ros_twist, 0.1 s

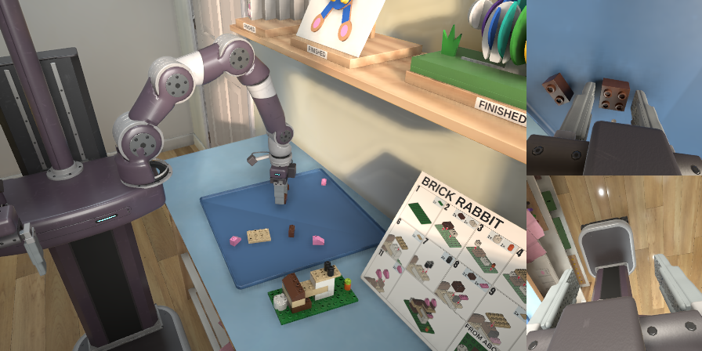R 336 -97 260, 0 0 -100, 0 -100 0, 94. L 47 579 26, 0 0 -100, 78 -62 0, 46. Base. Camera 974 114 742, -78 34 -52, 43 90 -5

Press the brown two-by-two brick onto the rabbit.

right_twist: {linear: {x: 0.000, y: 0.000, z: 0.000}, angular: {x: 0.00, y: 0.00, z: 0.00}}
right_gripper: {position: 0.094}
left_twist: {linear: {x: 0.002, y: 0.000, z: -0.007}, angular: {x: 0.00, y: 0.00, z: 0.00}}
left_gripper: {position: 0.046}
cmd_vel: {linear: {x: 0.000, y: 0.000}, angular: {z: 0.00}}
